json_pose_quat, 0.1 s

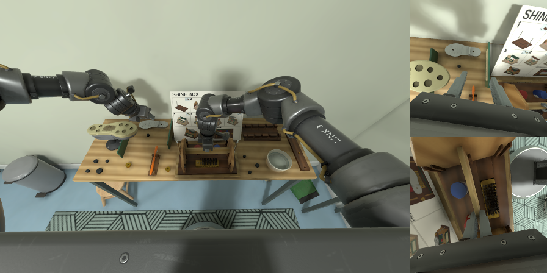R 529 -15 914, 0 0 -100, -100 0 0, 7. L 636 284 1044, 49 -9 -87, -17 -99 0, 52. Base. Camera 124 0 1567, 60 -1 -80, -1 -100 0
{"right": {"position": [0.529, -0.015, 0.914], "rotation": [0.001, -0.708, 0.706, -0.001], "gripper": 0.007}, "left": {"position": [0.636, 0.284, 1.044], "rotation": [0.022, 0.962, -0.083, 0.258], "gripper": 0.052}, "base": [0.000, 0.000, 0.000]}

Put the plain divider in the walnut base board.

{"right": {"position": [0.529, -0.016, 0.891], "rotation": [0.002, -0.708, 0.706, -0.001], "gripper": 0.000}, "left": {"position": [0.636, 0.283, 1.045]}}
